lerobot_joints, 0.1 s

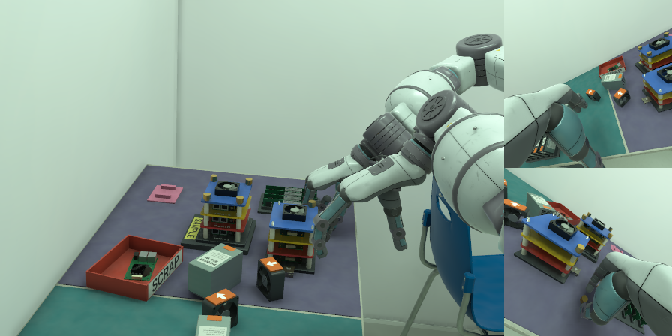R joints -28 93 42 130 40 -59 75, 598 -434 30, 4 -1 -100, 96 -27 4, 13, tips 21 35 153, 23 82 155, 8 55 93. L joints 119 29 -83 123 54 -97 90, 641 -50 179, 0 0 -100, -100 0 0, 119, tips 22 14 152, 30 -130 154, 6 -130 154. Torso joints 369. Camera 1000 915 695, -15 -92 -36, -99 15 5
{"right_j1.pos": -28.5, "right_j2.pos": 92.9, "right_j3.pos": 41.7, "right_j4.pos": 129.6, "right_j5.pos": 39.5, "right_j6.pos": -58.6, "right_j7.pos": 75.4, "right_grip.pos": 11, "right_thumb_x.pos": 20.9, "right_thumb_y.pos": 34.6, "right_thumb_z.pos": 152.8, "right_index_x.pos": 23.3, "right_index_y.pos": 82.0, "right_index_z.pos": 154.7, "right_middle_x.pos": 8.3, "right_middle_y.pos": 54.6, "right_middle_z.pos": 92.9, "left_j1.pos": 119.2, "left_j2.pos": 28.9, "left_j3.pos": -82.9, "left_j4.pos": 123.1, "left_j5.pos": 54.0, "left_j6.pos": -97.4, "left_j7.pos": 89.5, "left_grip.pos": 100, "left_thumb_x.pos": 21.5, "left_thumb_y.pos": 13.6, "left_thumb_z.pos": 151.9, "left_index_x.pos": 29.9, "left_index_y.pos": -129.7, "left_index_z.pos": 153.6, "left_middle_x.pos": 5.8, "left_middle_y.pos": -130.2, "left_middle_z.pos": 154.5, "t1.pos": 368.6}

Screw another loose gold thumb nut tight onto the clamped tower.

{"right_j1.pos": -29.1, "right_j2.pos": 93.6, "right_j3.pos": 41.1, "right_j4.pos": 129.5, "right_j5.pos": 38.3, "right_j6.pos": -58.0, "right_j7.pos": 76.8, "right_grip.pos": 11, "right_thumb_x.pos": 20.8, "right_thumb_y.pos": 34.1, "right_thumb_z.pos": 152.9, "right_index_x.pos": 23.5, "right_index_y.pos": 81.8, "right_index_z.pos": 154.3, "right_middle_x.pos": 8.3, "right_middle_y.pos": 54.7, "right_middle_z.pos": 93.1, "left_j1.pos": 119.2, "left_j2.pos": 28.9, "left_j3.pos": -82.9, "left_j4.pos": 123.1, "left_j5.pos": 54.0, "left_j6.pos": -97.4, "left_j7.pos": 89.6, "left_grip.pos": 100, "left_thumb_x.pos": 21.5, "left_thumb_y.pos": 13.6, "left_thumb_z.pos": 151.9, "left_index_x.pos": 29.9, "left_index_y.pos": -129.7, "left_index_z.pos": 153.6, "left_middle_x.pos": 5.8, "left_middle_y.pos": -130.2, "left_middle_z.pos": 154.5, "t1.pos": 368.6}
